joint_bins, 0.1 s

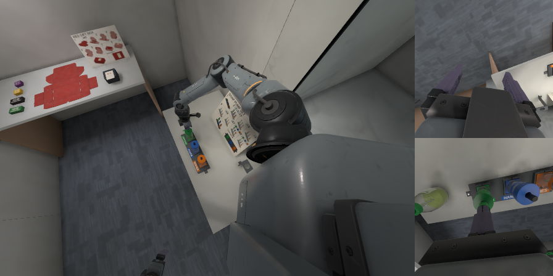R joints 47 61 -89 72 -48 -8 63, 393 -496 199, 1 0 -100, -57 82 -1, 0. L joints -20 2 -3 122 3 -103 1, 315 234 315, 0 0 -100, 0 -100 0, 94. Torso joints 762. Base. Head -80 66. Camera 171 -59 1072, 7 -40 -91, -98 -18 0

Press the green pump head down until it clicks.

128 128 128 128 128 128 128 14 128 128 128 128 128 128 128 255 128 128 128 128 128 128
